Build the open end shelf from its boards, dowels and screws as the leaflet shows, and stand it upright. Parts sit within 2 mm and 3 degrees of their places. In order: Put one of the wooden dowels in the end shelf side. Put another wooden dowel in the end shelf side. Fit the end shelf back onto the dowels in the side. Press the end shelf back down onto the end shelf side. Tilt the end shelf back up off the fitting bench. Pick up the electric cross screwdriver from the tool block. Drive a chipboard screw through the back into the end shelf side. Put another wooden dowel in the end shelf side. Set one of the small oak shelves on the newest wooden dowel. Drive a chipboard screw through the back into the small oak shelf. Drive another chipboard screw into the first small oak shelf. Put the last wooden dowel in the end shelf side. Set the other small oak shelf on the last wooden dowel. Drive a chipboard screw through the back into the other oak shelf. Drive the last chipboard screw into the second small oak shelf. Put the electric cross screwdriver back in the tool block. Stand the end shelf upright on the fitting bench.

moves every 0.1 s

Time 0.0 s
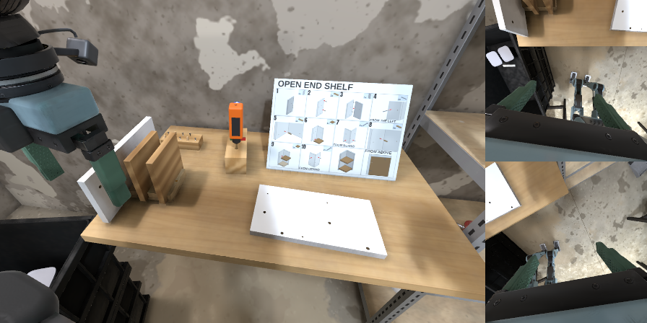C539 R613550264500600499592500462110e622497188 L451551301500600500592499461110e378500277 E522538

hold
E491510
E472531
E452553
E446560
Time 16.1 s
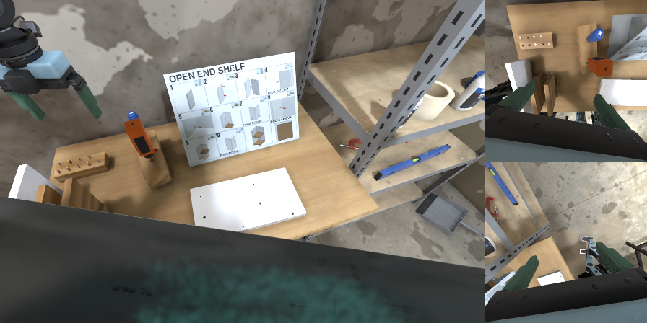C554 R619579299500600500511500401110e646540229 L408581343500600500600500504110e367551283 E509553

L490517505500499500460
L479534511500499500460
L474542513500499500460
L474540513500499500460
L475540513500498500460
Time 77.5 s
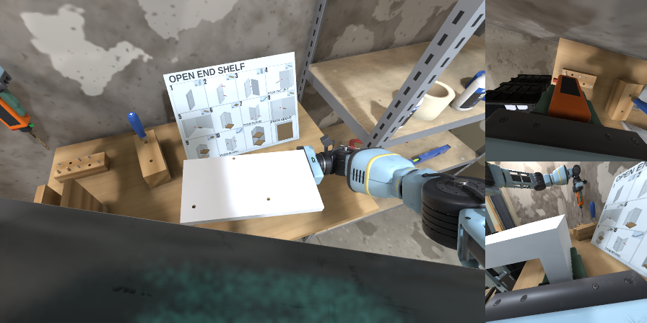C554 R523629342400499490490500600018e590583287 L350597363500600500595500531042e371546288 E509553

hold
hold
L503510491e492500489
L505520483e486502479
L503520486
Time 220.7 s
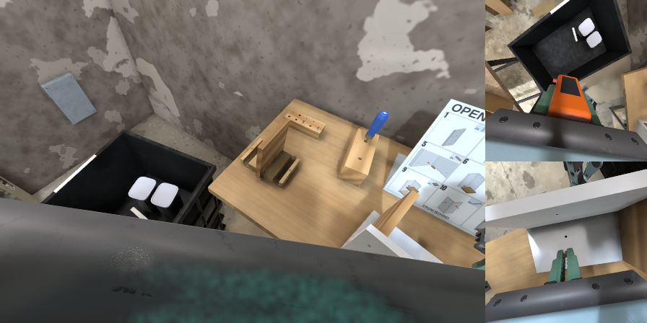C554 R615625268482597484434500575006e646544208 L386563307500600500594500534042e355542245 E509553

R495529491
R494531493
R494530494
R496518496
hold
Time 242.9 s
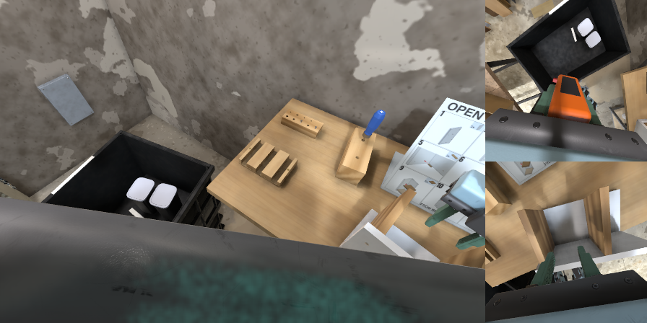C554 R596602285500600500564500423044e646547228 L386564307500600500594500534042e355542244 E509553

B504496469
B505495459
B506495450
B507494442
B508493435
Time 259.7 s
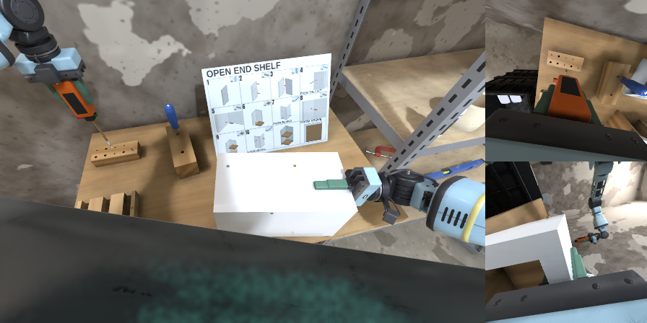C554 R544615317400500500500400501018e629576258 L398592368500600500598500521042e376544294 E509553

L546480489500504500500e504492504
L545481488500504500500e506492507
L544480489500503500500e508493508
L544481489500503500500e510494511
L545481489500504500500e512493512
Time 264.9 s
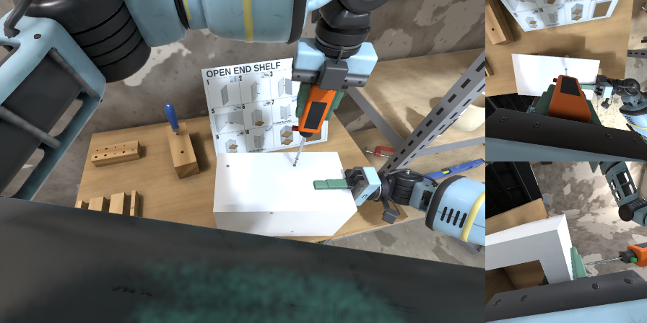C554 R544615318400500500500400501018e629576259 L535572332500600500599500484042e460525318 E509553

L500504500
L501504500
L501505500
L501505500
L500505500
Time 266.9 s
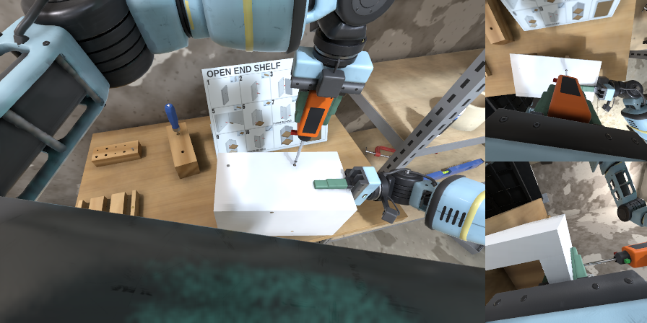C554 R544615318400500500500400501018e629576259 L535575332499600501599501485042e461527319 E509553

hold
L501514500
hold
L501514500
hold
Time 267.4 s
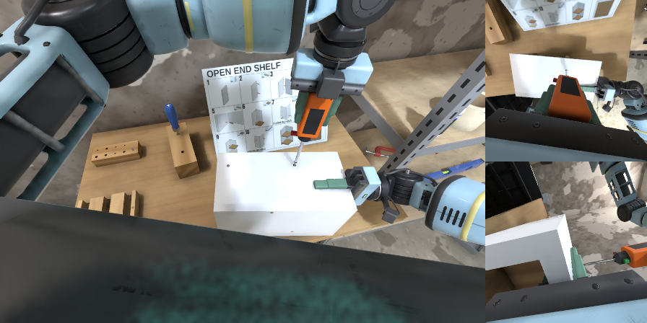C554 R544615318400500500500400501018e629576259 L535575332499600501599501485042e461528319 E509553

L501514501
hold
L501514500499501499500
L501514500
L501515500
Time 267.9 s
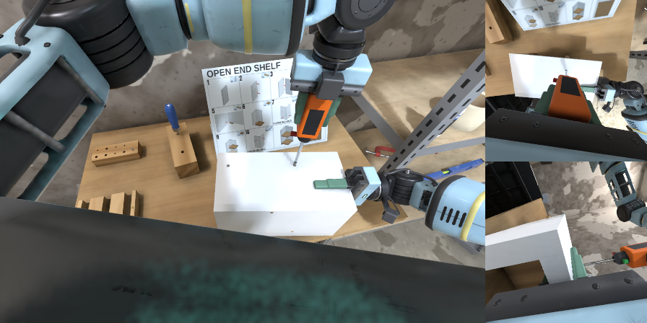C554 R544615318400500500500400501018e629576259 L535576332499600501599501486042e461528319 E509553

hold
hold
hold
L501515501
hold
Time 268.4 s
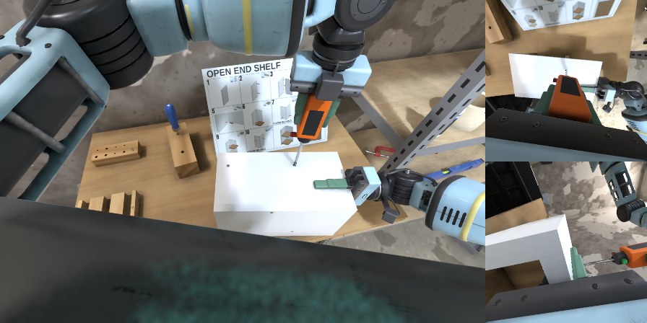C554 R544615318400500500500400501018e629576259 L535576332500600501599501486042e461528319 E509553

L501515500
L501515500
hold
L501515501
hold
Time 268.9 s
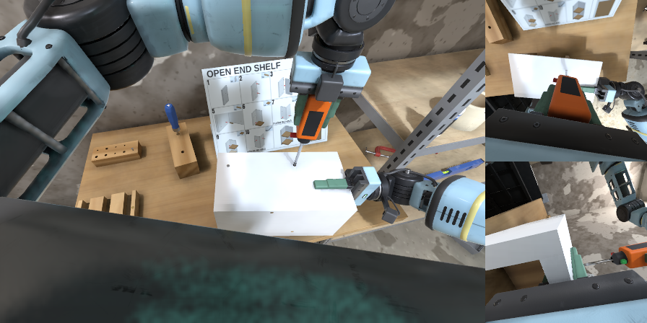C554 R544615318400500500500400501018e629576259 L535577332500600501599501486042e460528319 E509553

L501515500
L501515500
L501515500
L501515501
L501516501
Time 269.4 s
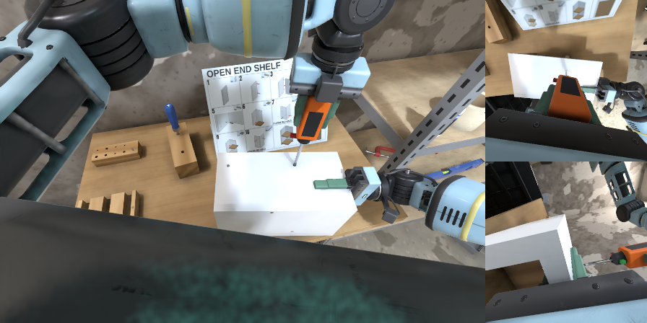C554 R544615318400500500500400501018e629576259 L535577332500600501599501486042e460529319 E509553

hold
L501515500
L501515500
L501515500
L501516500
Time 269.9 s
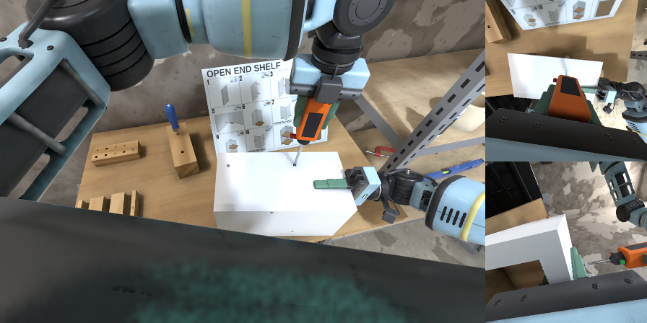C554 R544615318400500500500400501018e629576259 L535578332499600501599501486042e460529319 E509553

hold
hold
hold
L501516501
hold
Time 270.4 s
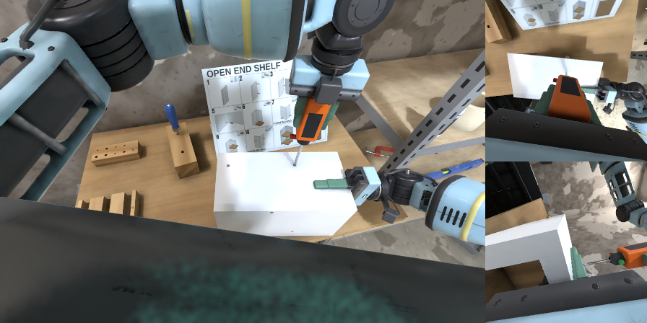C554 R544615318400500500500400501018e629576259 L535578332500600501599501486042e460529319 E509553

hold
L501516500
hold
hold
hold
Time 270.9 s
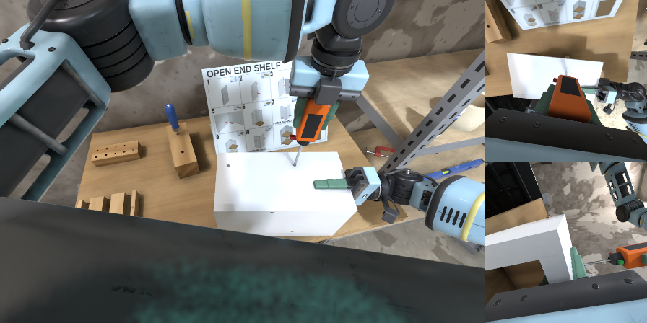C554 R544615318400500500500400501018e629576259 L535578332500600501599501486042e460529319 E509553

hold
hold
hold
L501515500
L501516500
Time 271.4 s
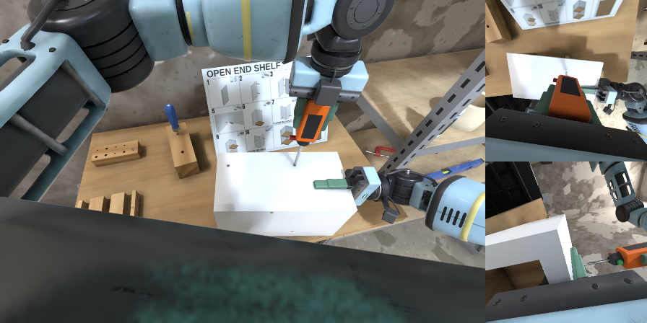C554 R544615318400500500500400501018e629576259 L535579332500600501599501486042e460529319 E509553

hold
hold
L501516501
hold
hold
L501516500
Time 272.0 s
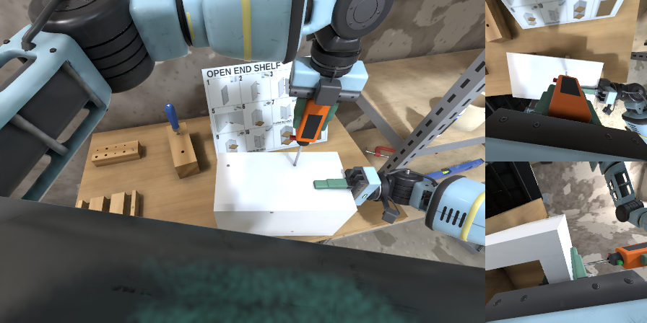C554 R544615318400500500500400501018e629576259 L535579332500600501599500487042e460530319 E509553

hold
hold
L501515500
L501510500
L501504500
L501498500
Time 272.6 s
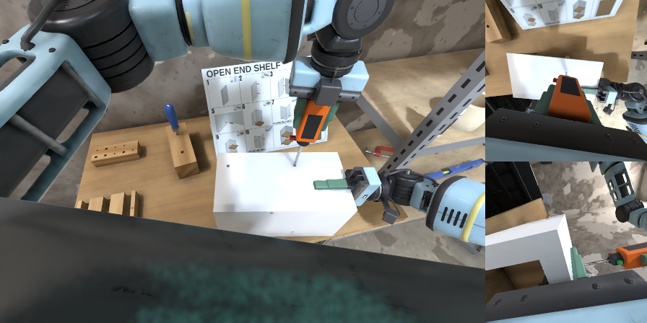C554 R544615317400500500500400501018e629576258 L535579331499600500599501486042e460529319 E509553

L500490500
L500475500
L500467500
L501477500
hold
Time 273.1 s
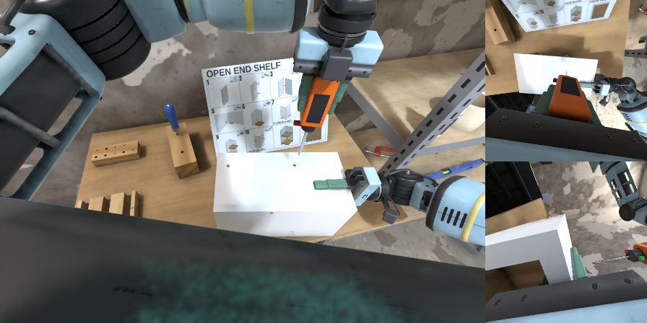C554 R544615318400500500500400501018e629576259 L535567332500600500599500484042e460524318 E509553

hold
hold
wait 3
L500502501
hold
hold
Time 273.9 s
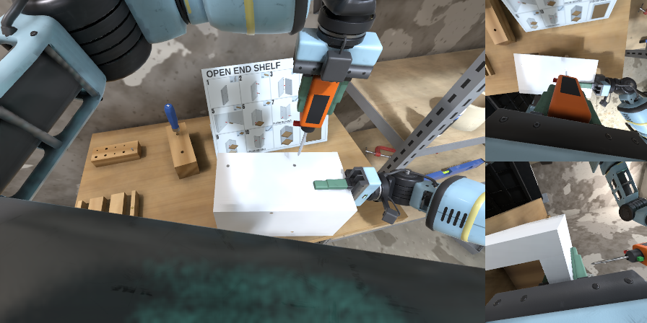C554 R544615318400500500500400501018e629576259 L535568332500600500599500484042e461525318 E509553

hold
L479501508500496500500
L458501516500492500500e459500509
L447500521499491500500e451499508
R500500500 L448499520499491500500e454500504
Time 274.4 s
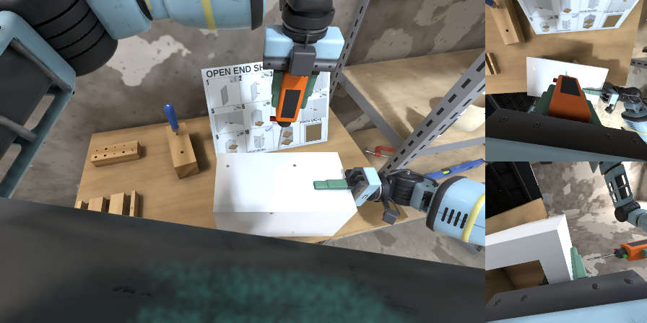C554 R544615317400500500500400501018e629576258 L524568336500600500600500492042e447525320 E509553

R500495501500499501500 L450499519500491500500e455502501
R500489502498499501500 L450500519500491501500e457502499
R500483505493499501500 L449501519500490501500e459503497
R500480508488500503500 L449500518500490500500e460503495
R500481510483500504500 L449501518500491500500e461503493
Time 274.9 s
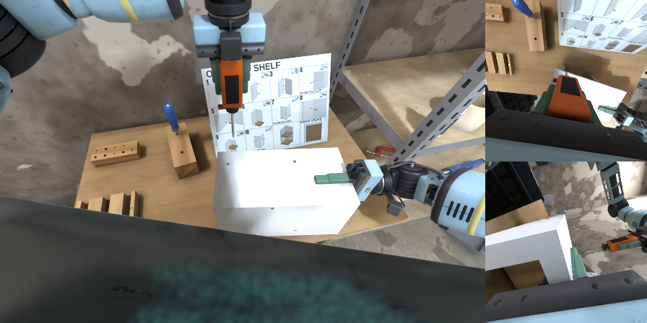C554 R544611319400504499496400509018e630572259 L494568347500600500599499511042e423526319 E509553

R500484511481500506500 L450505518499491501500e464505492
R499486512480500507500 L451508518500491501500e467507491
R498487512480500507500 L451510518500491500500e468508489
R498490511480500506500 L451514518500491500500e470509489
R498492511480500506500 L452517518500491500500e473510489
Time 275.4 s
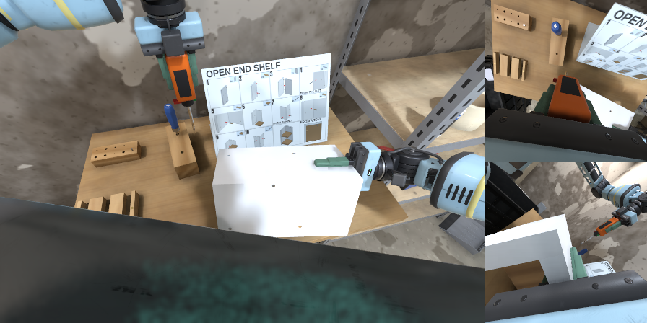C554 R544606326400503499497410543018e628568265 L467573358500600500596500528042e405530314 E509553

R499495511480500506500 L452518517500491500500e475511489
R499496511480500506500 L452516517500491500500e477509489
R499499511481500506500 L452517517500491500500e480509490
R499501510480500506500 L452518517500491501500e483509491
R499502509480500505500 L452516517500491501500e486508491
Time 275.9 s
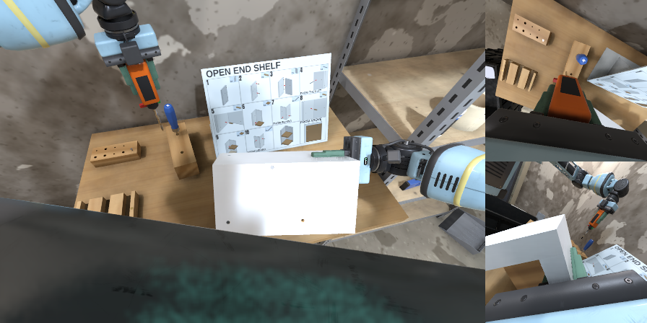C554 R544607332400501499498430571018e624568270 L441583368500600500590500544042e393535308 E509553

R499505509480500505500 L453517517500490500500e489508492
R499508508479500505500 L453516517500490500500e491508494
R499510508479500505500 L452517517500491500500e494507496
R499512507479500504500 L452518516500491500500
R499513506480499504500 L453515517501491500500
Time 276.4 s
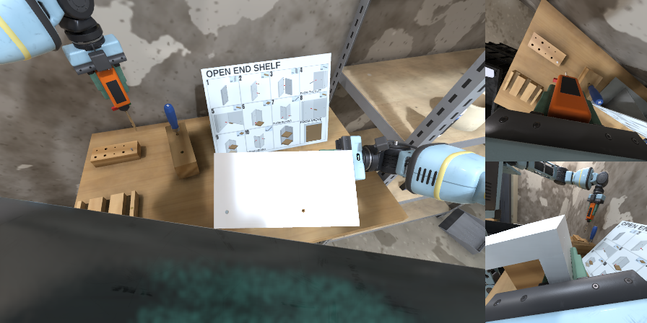C554 R544613337400500499500455589018e617571276 L417592377501600499582500558042e388539305 E509553

R499516505480499504500 L453517517500491501500
R499519504480500504500 L456516516500492501500
R499520504480500503500 L473509509500495500500
R499521503481500503500 L491502502501498500500
R499517501486499503500 L501498500
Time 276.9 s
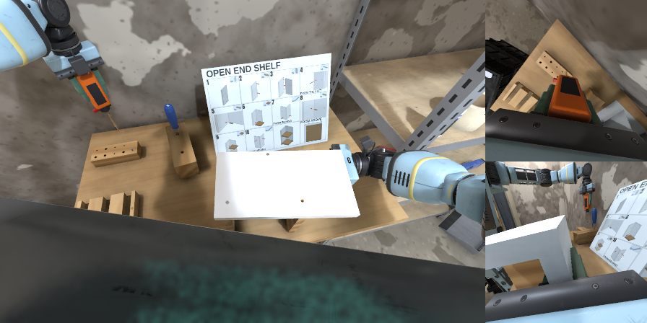C554 R544625341400499499499493600018e606579281 L397599384500600500573500568042e391543307 E509553

R499512500492500502500
R499508498
R499506497 L501499499
R499503497
hold
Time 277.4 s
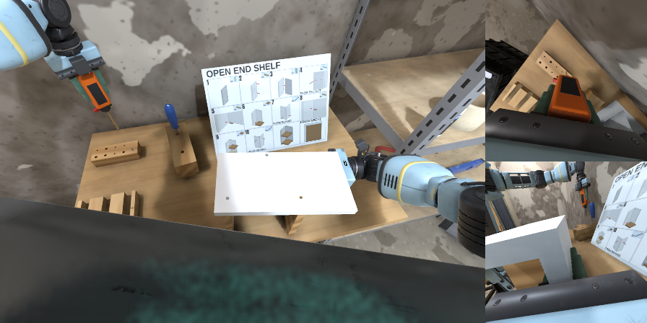C554 R544629342400498500500501600018e602582282 L398599385500600500573500568042e391543308 E509553

hold
hold
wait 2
L500497500
L500495500
hold
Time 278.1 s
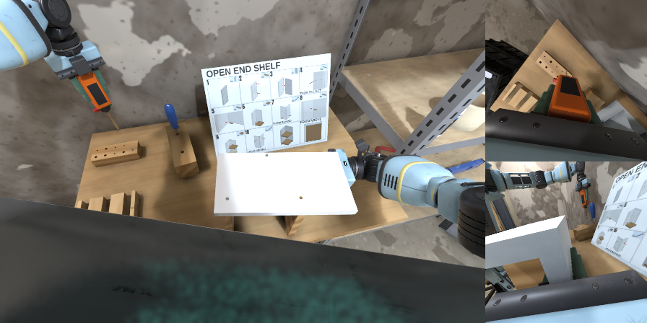C554 R544629342400497500500501600018e602582282 L398598385500600500573500568042e391543308 E509553

hold
hold
hold
hold
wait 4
L501499499
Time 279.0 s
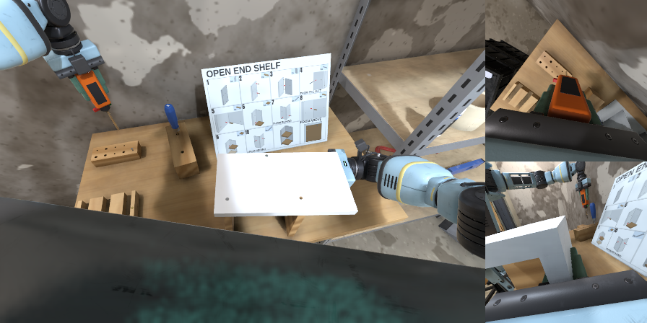C554 R544629342400497500499501600018e602583282 L398598385500600500573500568042e391543308 E509553

L510503490
L519509479
L522511475e480501484
L520511478e485500488
L513511487
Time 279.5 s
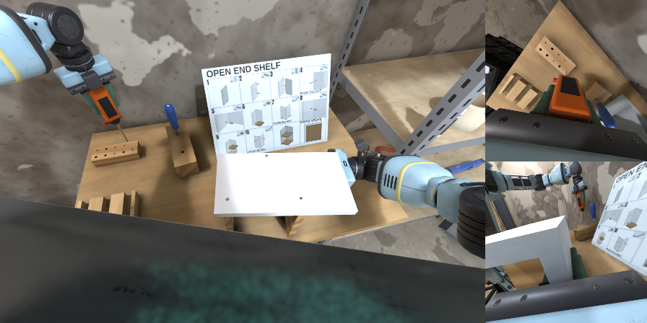C554 R544629342400497499499501600018e602583282 L406603375500600500573500568042e383544302 E509553

L504512495
L500506500500500500500
hold
hold
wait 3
L500500500
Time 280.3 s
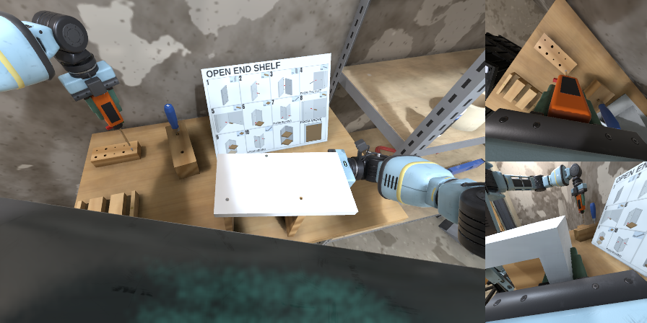C554 R544629342400497499499501600018e602582282 L407606374500600500573500568042e383545301 E509553

hold
hold
hold
L500499498
L501499497
hold
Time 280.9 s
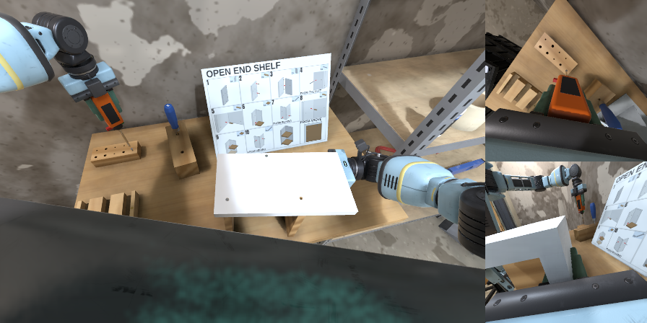C554 R544629342400497499499501600018e602582282 L407607373500600500573500568042e382545301 E509553

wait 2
L500500500
L500502500
L500504500
L500505500
L500505501
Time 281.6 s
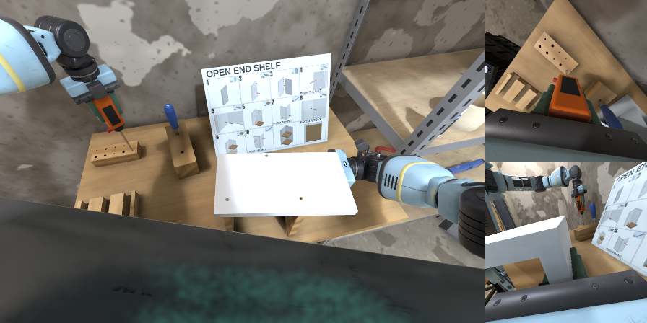C554 R544629342400497499499501600018e602582282 L407608373500600500573500568042e382546301 E509553

L500505501
L500505500
L500506499
hold
L499505499
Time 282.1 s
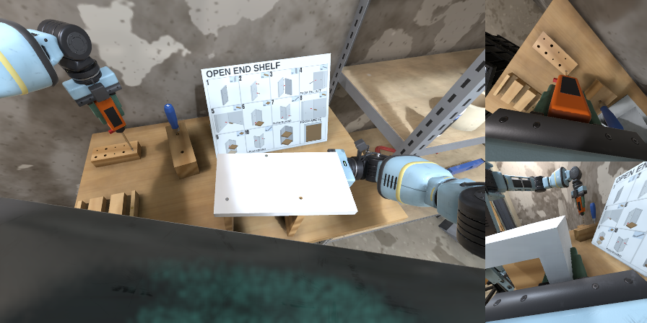C554 R544629342400497499499501600018e601583282 L407610373500600501573499568042e382546301 E509553

hold
L499504500
hold
hold
hold
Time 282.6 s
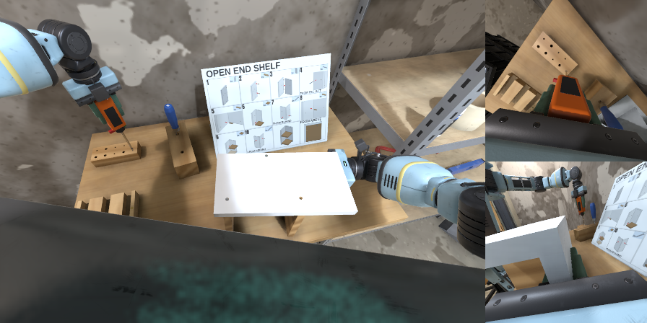C554 R544629342400497499499501600018e602583282 L407610374500600500573500568042e382546301 E509553

hold
L499504499
hold
L499502499
L499499499
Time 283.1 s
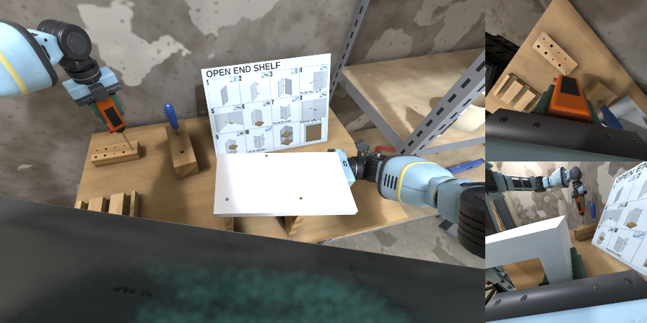C554 R544629342400497499499501600018e602582282 L407610373500600500573500568042e382546301 E509553

L499495500
L500491500
L501486500
L501483500
L500482500
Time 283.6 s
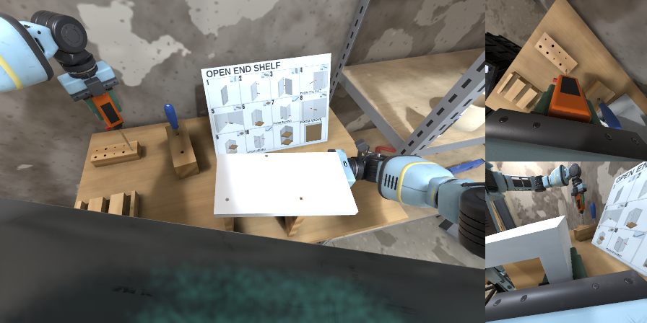C554 R544629341400497499499501600018e602582282 L407605373500600500573500568042e382545300 E509553

L500482500
L500479500
L500476500
L500482500
L500492500
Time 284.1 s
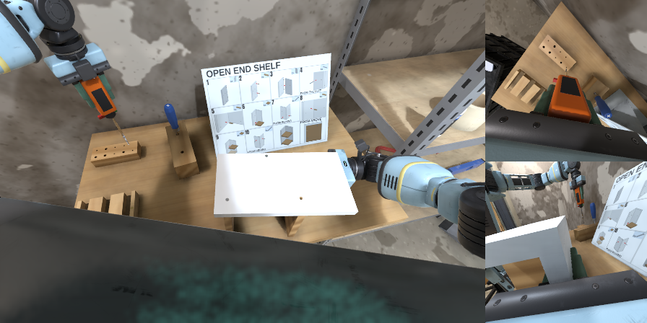C554 R544629342400497499499501600018e602582282 L407594373500600500573500568042e382541300 E509553

hold
hold
hold
hold
hold
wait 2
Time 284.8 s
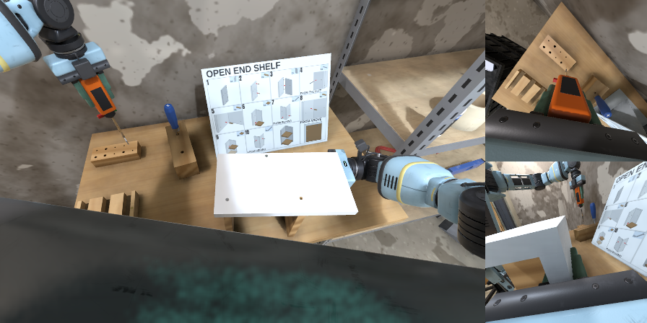C554 R544629341400497499499501600018e602582282 L407594373500600500573500568042e382541300 E509553

L517492492500506500500
L535484485500511500500e500492499
L543479481500513500500e502489501
L542480481500514500500
L542481481500514500500
